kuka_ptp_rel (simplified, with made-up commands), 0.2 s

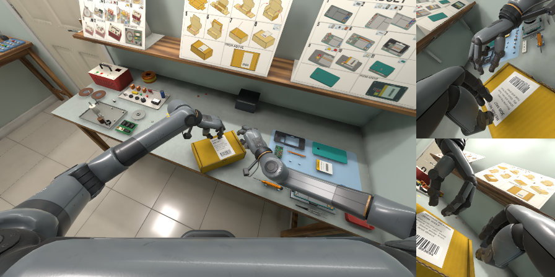R joints 11 61 -57 104 -70 -34 126, 538 -153 899, 64 18 -75, 71 23 66, 16, tips 17 31 124, 25 64 126, 6 62 125, -13 40 66. L joints 34 31 -46 99 66 -55 -27, 542 -32 901, 3 -16 -99, -23 96 -16, 18, tips 14 -29 121, 25 -63 126, 6 -65 126, -14 -63 121. Torso joints 724. Base. Head 0 54. Camera 127 -1 1468, 58 0 -82, 0 -100 0

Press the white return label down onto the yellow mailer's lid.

R: PTP_REL {A1 -4.08, A2 8.34, A3 2.32, A4 7.90, A5 0.87, A6 -1.17, A7 1.62}
R: GRIP(41.0)
R: SET_thumb({thumb_x -0.4, thumb_y -1.2, thumb_z 0.1})
R: SET_index({index_x -0.1, index_y 1.9, index_z 0.5})
R: SET_middle({middle_x 0.0, middle_y 5.0, middle_z 0.0})
L: PTP_REL {A1 -0.21, A2 4.13, A3 3.62, A4 1.33, A5 5.26, A6 -2.30, A7 -3.03}
L: GRIP(43.0)
L: SET_thumb({thumb_x 1.8, thumb_y 1.0, thumb_z 0.9})
L: SET_index({index_x 0.2, index_y -2.1, index_z -0.5})
L: SET_middle({middle_x 0.0, middle_y -1.0, middle_z -0.6})
L: SET_ring({ring_x 0.1, ring_y -0.2, ring_z 0.1})
SET_torso({t1 1.0})
